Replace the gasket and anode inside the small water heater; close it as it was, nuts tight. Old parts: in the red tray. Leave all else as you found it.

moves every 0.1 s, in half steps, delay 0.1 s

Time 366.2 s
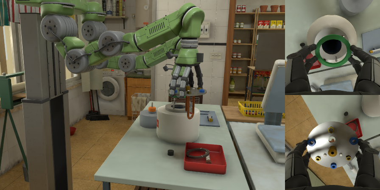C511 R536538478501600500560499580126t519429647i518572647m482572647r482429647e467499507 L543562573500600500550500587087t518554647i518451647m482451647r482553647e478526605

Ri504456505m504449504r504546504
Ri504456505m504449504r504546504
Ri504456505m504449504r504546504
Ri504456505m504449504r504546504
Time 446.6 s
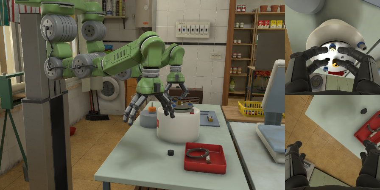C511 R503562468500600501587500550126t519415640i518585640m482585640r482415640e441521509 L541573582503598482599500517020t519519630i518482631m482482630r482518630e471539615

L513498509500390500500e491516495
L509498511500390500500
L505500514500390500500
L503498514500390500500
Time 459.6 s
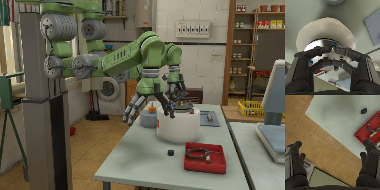C511 R503562468500600501587500550126t519415640i518585640m482585640r482415640e441521509 L542573582508598483589500546008t518512630i518489631m482494630r482506629e469540615

L484500504500610500500
L484500506500612502500
L485500510500612500500
L487500511498612500500
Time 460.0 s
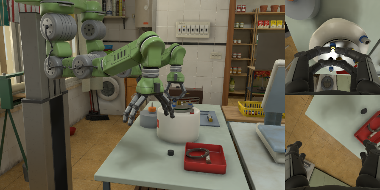C511 R503562468500600501587500550126t519415640i518585640m482585640r482415640e441521509 L539573581495598482597500477008t518512630i518489631m482494630r482506629e471534615

L487500513498612500500
L489500515500612500500
L492500517500608500500
L495500515500592500500
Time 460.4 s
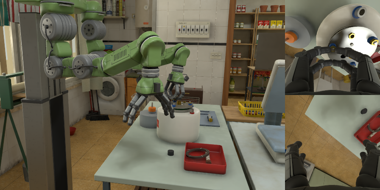C511 R503562468500600501587500550126t519415640i518585640m482585640r482415640e441521509 L536573584483598493540500408008t518512630i518489631m482494630r482506629e474521613

L497500512500572500500
L497500508500542500500
hold
hold
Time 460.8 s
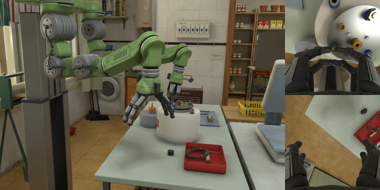C511 R503562468500600501587500550126t519415640i518585640m482585640r482415640e441521509 L535573586481598501497500400008t518513631i518489631m482494630r482506629e475517612

hold
Lt500498499i500504498m500502499r500498499
Lt500500499i500501500m500501500r500499500
Lt500501500i500499500m500499500r500501500
Lt500502500i500498500m500498500r500502500
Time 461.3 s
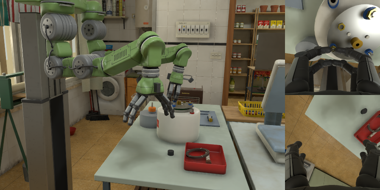C511 R503562468500600501587500550126t519415640i518585640m482585640r482415640e441521509 L535573586481598501498500400008t518513630i518489631m482493630r482507630e475517612

Lt500503500i500497500m500497499r500503499
Lt500504500i500496500m500497500r500503500
Lt500505500i500494500m500491500r500510500
Lt500503500m500491501r500509501
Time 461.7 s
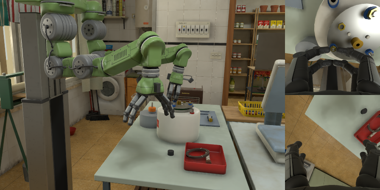C511 R503562468500600501587500550126t519415640i518585640m482585640r482415640e441521509 L535573586481598501497500400017t518518630i518485631m482489630r482511630e475517612

hold
hold
hold
Lt500499500
L498488502500496500500
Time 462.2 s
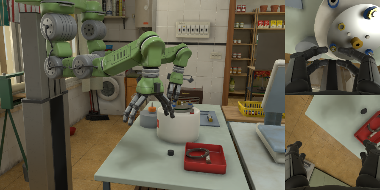C511 R503562468500600501587500550126t519415640i518585640m482585640r482415640e441521509 L535573586481598501497500400021t518519630i518482631m482482630r482518630e475517612

L500468502500492500500
L504464502500472500500
L508478503500442500500
Re502498500 L512492503500418500500e505520512
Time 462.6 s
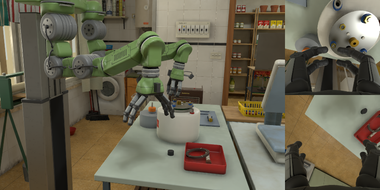C511 R503562468500600501587500550126t519415640i518585640m482585640r482415640e441521509 L537567586481598496520500402021t518518630i518482631m482482630r482518630e476516613

L514498503500402500500
L514498503500394500500
L515500505500390500500
L514498503500392500500
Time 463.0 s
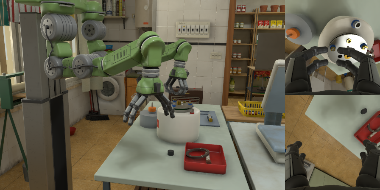C511 R503562468500600501587500550126t519415640i518585640m482585640r482415640e441521509 L541567586489598485582500443021t518518630i518482631m482482630r482518630e475525616

L512498501500392500500
Re504498500 L514498501500392500500e488538503
L514498501500390500500
L514498501500390500500
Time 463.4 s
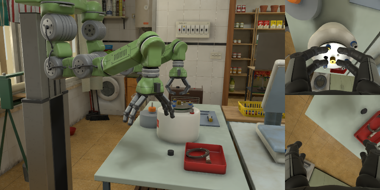C511 R503562468500600501587500550126t519415640i518585640m482585640r482415640e441521509 L544567586501598481600500509021t518518630i518482631m482482630r482518630e473532617

L516498500500390498500
L516498498500392498500
L516498498500392500500
L516498500500390500500
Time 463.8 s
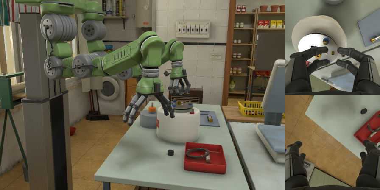C511 R503562468500600500587500550126t519415640i518585640m482585640r482415640e441521509 L548567586515598488562500578021t518518630i518482631m482482630r482518630e472539615

L516498498500390500500
L516498498500392500500
L518498500500392500500
L516498500500396500500
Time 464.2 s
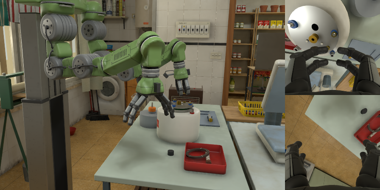C511 R503562468500600500587500550126t519415640i518585640m482585640r482415640e441521509 L553567586518598505477499597021t518518630i518482631m482482630r482518630e477539609

L514498501500406498500
L510502501500426498500
L506508501500452500500
L502510502500472500500
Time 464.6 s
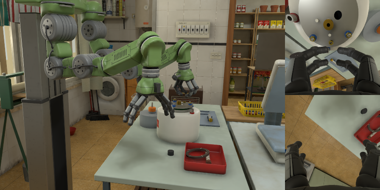C511 R503562468500600501587500550126t519415640i518585640m482585640r482415640e441521509 L555567585513598514431499573021t518518630i518482631m482482630r482518630e481536606

hold
hold
hold
hold
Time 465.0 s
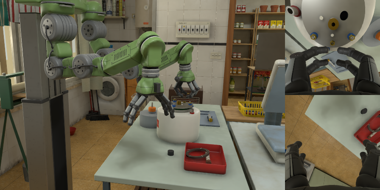C511 R503562468500600501587500550126t519415640i518585640m482585640r482415640e441521509 L556569586512598515426499567021t518518630i518482631m482482630r482518630e482536605

L496510500498496498500
L496520498498494498500
L496524500
L498522502
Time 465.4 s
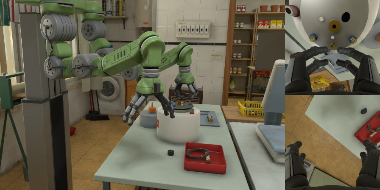C511 R503562468500600501587500550126t519415640i518585640m482585640r482415640e441521509 L555571585513598514424500565021t518518630i518482631m482482630r482518630e481538605

L498518502
L498512502
L496506502
hold
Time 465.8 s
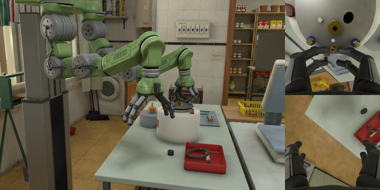C511 R503562468500600501587500550126t519415640i518585640m482585640r482415640e441521509 L555575585513598514424500565020t518518630i518482631m482482630r482518630e481540606

hold
hold
hold
hold
hold
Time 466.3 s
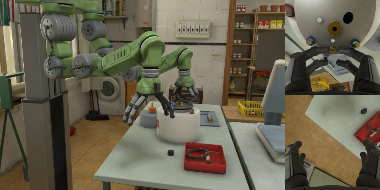C511 R503562468500600501587500550126t519415640i518585640m482585640r482415640e441521509 L555575585513598514424500565020t518518630i518482630m482482630r482518630e481540606

hold
Lt500495500i500505500m500505500r500495500
hold
Lm500505500
Lt500497500i500505500m500505500r500495500
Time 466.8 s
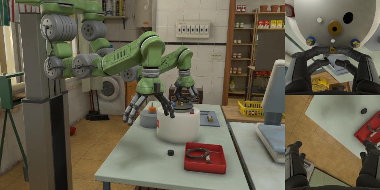C511 R503562468500600501587500550126t519415640i518585640m482585640r482415640e441521509 L555575585513598514424500565012t518514630i518486630m482486630r482514630e481540606

Li500505500m500505500r500495500
Lt500502500i500499500m500505500
Li500499500m500505500r500495500
Lm500505500r500495500
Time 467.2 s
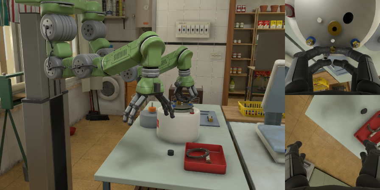C511 R503562468500600501587500550126t519415640i518585640m482585640r482415640e441521509 L555575585513598514424500565012t518515630i518487631m482492631r482509630e481540606

Lm500504500r500495500
Lt500497499i500504498m500502498r500498498
Lt500496499m500503497r500498497
Li500504499r500498498
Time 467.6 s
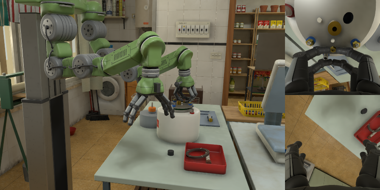C511 R503562468500600501587500550126t519415640i518585640m482585640r482415640e441521509 L555575585513598514424500565009t518514630i518488630m482494630r482507630e480540606

L498494502m500503499
L498486502
L498476502i500504499
L498470502t500498500r500497499
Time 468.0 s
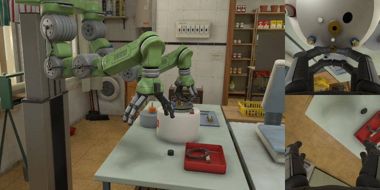C511 R503562468500600501587500550126t519415640i518585640m482585640r482415640e441521509 L555573585513598514424500565008t518513630i518489630m482494630r482507630e481539605

L489470493500490500500
L476472478500472500500
L460480460498452500500t500497499i500504498m500504498r500496498
L444488445498434500500i500505498
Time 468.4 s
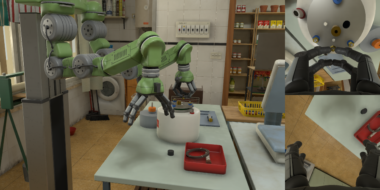C511 R503562468500600500587500550126t519415640i518585640m482585640r482415640e441521509 L551568580510598516413501549007t518513631i518489631m482494630r482507630e480535602

L436494442500428502500t500496498i500505497m500505497r500495498
L439494450500432502500i500506497m500506497r500495497
L448496461500442500500t500495497i500507496r500494497
L459498472500456500500
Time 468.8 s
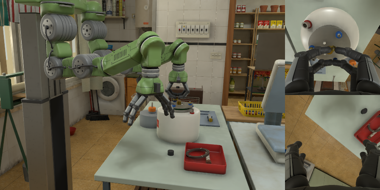C511 R503562468500600501587500550126t519415640i518585640m482585640r482415640e441521509 L540567570502598519400500507007t518512631i518489631m482494630r482506630e476528598

L472498483498472500500
L487498495498486500500
hold
hold
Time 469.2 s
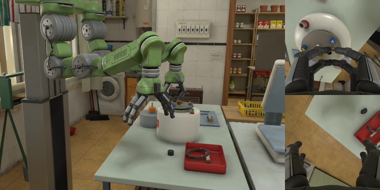C511 R503562468500600501587500550126t519415640i518585640m482585640r482415640e441521509 L535567567498598518401501489007t518512631i518489631m482494630r482506630e474525597

hold
L500504500492502503500
L500510496486500503500
L500514498486500503500e505510510
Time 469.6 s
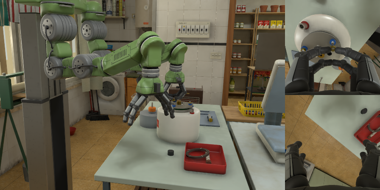C511 R503562468500600501587500550126t519415640i518585640m482585640r482415640e441521509 L535568566497599515401499489007t518512631i518489631m482494630r482506630e474526597

L500512500490500501500
L500510500
L498510500498500500500
L498508502
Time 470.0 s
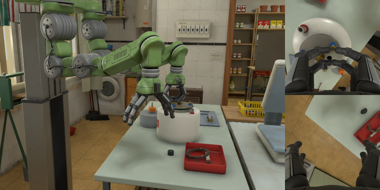C511 R503562468500600501587500550126t519415640i518585640m482585640r482415640e441521509 L536571565496599509401497489007t518512631i518489631m482494630r482506630e475528599

L498508502500502500500
L498504502500512500500
L502500502500524500500
L504500502500540500500
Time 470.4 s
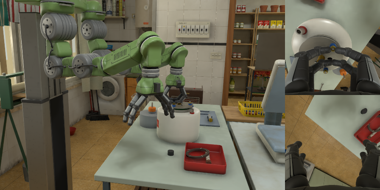C511 R503562468500600501587500550126t519415640i518585640m482585640r482415640e441521509 L536572565497599510400497498007t518512631i518489631m482494630r482506630e475529599

L506500501500558500500
L508500499500582500500
L510500495500602500500
L509500493498610500500
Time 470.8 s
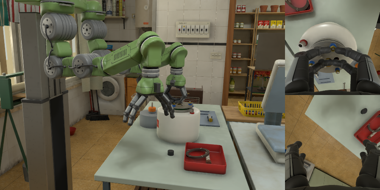C511 R503562468500600501587500550126t519415640i518585640m482585640r482415640e441521509 L538572564502599510415497553007t518512631i518489631m482494630r482506630e474528599

L507500491498614500500
Re502502500 L505500489500614498500e490492505
L501500488500612498500
L499500488500612500500
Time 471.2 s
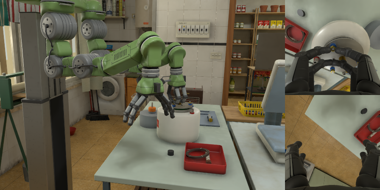C511 R503562468500600501587500550126t519415640i518585640m482585640r482415640e441521509 L540572561509600504483497598007t518512631i518489631m482494630r482506630e471527600

L495500488500612500500
L493500489500614500500
L489500491498612500500
L487500493498612500500
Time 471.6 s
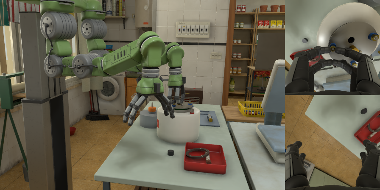C511 R503562468500600501587500550126t519415640i518585640m482585640r482415640e441521509 L539572558509600496561498579007t518512631i518489631m482494630r482506630e470526601

L485500495500614500500
L484500498500614498500
L482500502500612500500
L482500504500612500500
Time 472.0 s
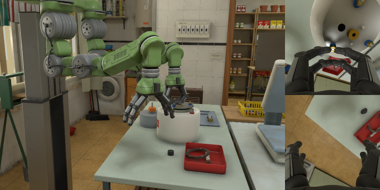C511 R503562468500600501587500550126t519415640i518585640m482585640r482415640e441521509 L536572556503600491600498507007t518512631i518489631m482494630r482506630e469523602

L483500508498612500500
L485500512498614500500
L487500513500614500500
L489500515500612500500e510484497
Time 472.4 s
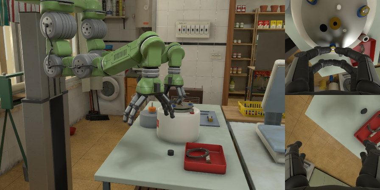C511 R503562468500600501587500550126t519415640i518585640m482585640r482415640e441521509 L533572557496599491579498439007t518512631i518489631m482494630r482506630e470520603

L492500517500614500500e510496495
L496500519500614500500e512500495
L498500518500614500500e510496495
L502500518500614500500e509492493
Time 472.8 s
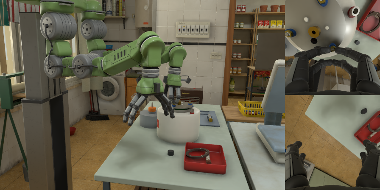C511 R503562468500600501587500550126t519415640i518585640m482585640r482415640e441521509 L531572561490599498497498400007t518512631i518489631m482494630r482506630e471517602

L504500518500610500500e509492493
L505500514500594500500i499506497
L505500512500574500500e506498495
L503498508500542500500e504504498
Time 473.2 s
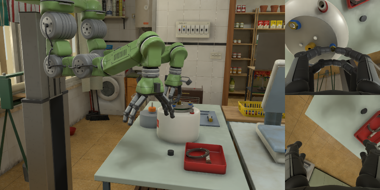C511 R503562468500600501587500550126t519415640i518585640m482585640r482415640e441521509 L533572564491599505434498425007t518512631i518489631m482494630r482506630e472516601

hold
L498500502500502500500
hold
Lt500496498i499505498m500505498r500495498
Lt500499499i500502499m500502499r500498499
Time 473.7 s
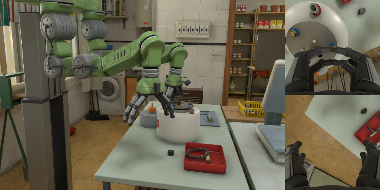C511 R503562468500600501587500550126t519415640i518585640m482585640r482415640e441521509 L533572564491599505429498429008t518513631i518489631m482493631r482507631e472516601

Lt500501500i500499500m500499500r500501500
Lt500502500
Lt500503500i500497500m500498499r500502499
Lt500503500i500497500m500498499r500502499
Lt500505500i500494500m500493500r500507500
Lm500490501r500509501
Lt500502500r500508501
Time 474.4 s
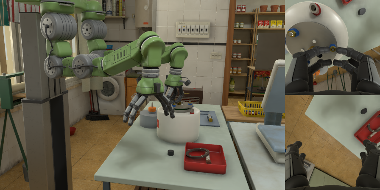C511 R503562468500600501587500550126t519415640i518585640m482585640r482415640e441521509 L533572564491599505429498429017t518517631i518485631m482489630r482511630e472516601

L498498504
hold
hold
L498498502500496502500t501500500
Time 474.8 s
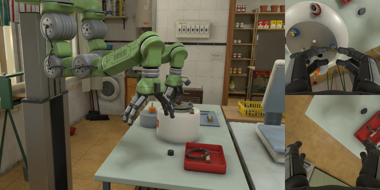C511 R503562468500600501587500550126t519415640i518585640m482585640r482415640e441521509 L533572564491599505429498429020t518518631i518482631m482483631r482517631e472516601

L496500498509478507500
L493500495515454511500
L493500491511424509500
L493500489504402504500
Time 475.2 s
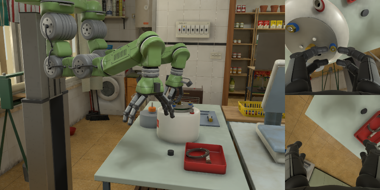C511 R503562468500600500587500550126t519415640i518585640m482585640r482415640e441521509 L532572563484598509448500414021t519518631i518482631m482482631r482518631e477515598

L495500490500392500500
L497498490500390500500
L499496490500390500500
L503498490500390500500
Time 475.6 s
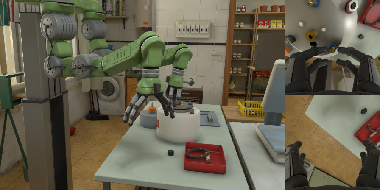C511 R503562468500600501587500550126t519415640i518585640m482585640r482415640e441521509 L532572560481598498515500401021t519518631i518482631m482482631r482518631e477521600

L507500491500390500500
L509500491500390500500
L509500493500390500500
L512498497500390500500
